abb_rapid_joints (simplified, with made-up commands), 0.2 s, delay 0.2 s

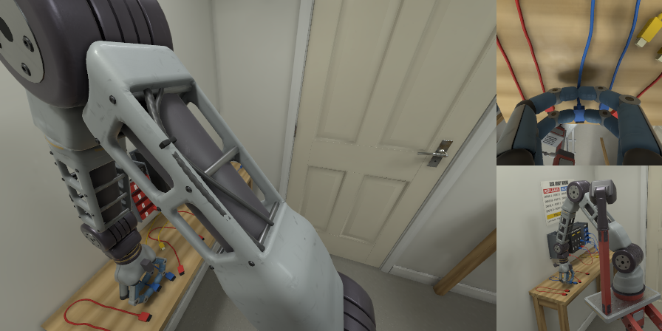R joints -25 33 125 -1 26 83, 662 180 848, -6 -4 -100, 55 -84 0, 0, tips 18 -8 130, 18 6 130, -18 14 129, -18 -14 130. Torso joints 419. Base. Camera 276 132 1414, 65 -56 -51, -65 -76 0
MoveAbsJ [-25.4,33.1,124.9,-1.1,26.2,83.0], v10, fine, tool0;
g_MoveTo 0.0;
Set_thumb [18.3,-7.8,130.3];
Set_index [18.4,5.6,130.3];
Set_middle [-18.4,13.7,129.5];
Set_ring [-18.4,-14.1,130.1];
Set_torso [419.0];
Set_base [0.0,0.0,0.0];

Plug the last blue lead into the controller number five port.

MoveAbsJ [-25.4,31.9,124.9,-1.4,27.7,82.5], v30, fine, tool0;
Set_thumb [18.3,9.2,117.3];
Set_index [18.4,-20.0,108.5];
Set_middle [-18.4,-11.3,111.8];
Set_ring [-18.4,11.7,111.0];
Set_base [0.1,0.1,0.0];
